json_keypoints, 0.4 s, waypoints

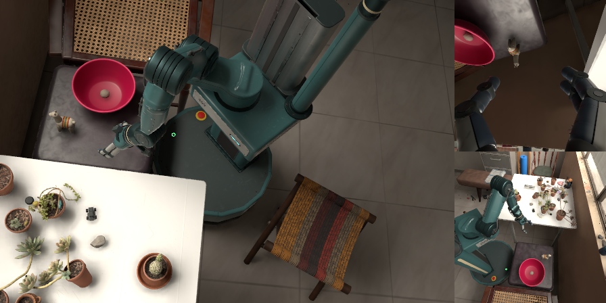R 421 -140 749, 24 -49 -84, 90 44 0, 76, tips 0 -46 122, 10 44 123, -10 45 123. Camera 716 344 2061, -39 -17 -91, -74 65 20
{"arm": {"points": [392.7, -81.2, 849.7, 378.4, -161.3, 749.2, 464.5, -118.6, 748.9], "thumb": [0.0, -45.9, 122.0], "index": [9.7, 44.4, 123.3], "middle": [-9.7, 44.7, 123.1]}}

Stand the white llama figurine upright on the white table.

{"arm": {"points": [387.9, -222.3, 768.8, 381.5, -296.6, 663.1, 460.3, -240.5, 663.2], "thumb": [0.0, -46.6, 121.9], "index": [9.7, 45.0, 123.2], "middle": [-9.7, 44.6, 123.0]}}
